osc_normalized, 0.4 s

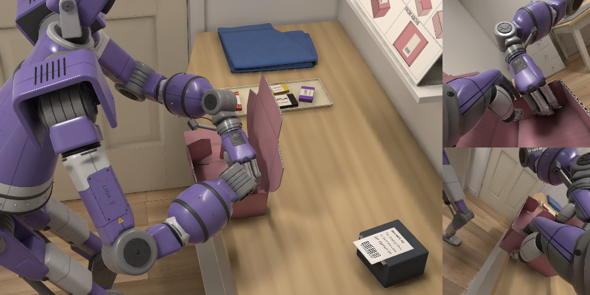R 387 -115 777, 0 3 -100, -3 100 3, 5, tips 15 42 124, 21 62 125, 4 62 124, -12 62 121. L 449 -89 834, 10 -34 -93, -19 92 -35, 27, tips 15 -27 124, 21 -67 125, 4 -70 125, -12 -68 121. Base. Camera 143 -1427 2023, 15 78 -61, 98 -18 0

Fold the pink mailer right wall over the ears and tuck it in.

[0.000, 0.000, 0.000, 0.000, 0.000, 0.000, 1.00, 0.000, 0.000, 0.000, 0.005, -0.006, 0.002, 0.000, 0.000, 0.000, 0.000, 0.000, 0.000, 0.004, -0.007, -0.018, 0.000, 0.000, 0.000, 0.48, 0.000, 0.000, 0.000, 0.006, -0.001, -0.001, 0.003, 0.016, -0.001, 0.000, 0.000, 0.000, 0.000, 0.000, 0.000]
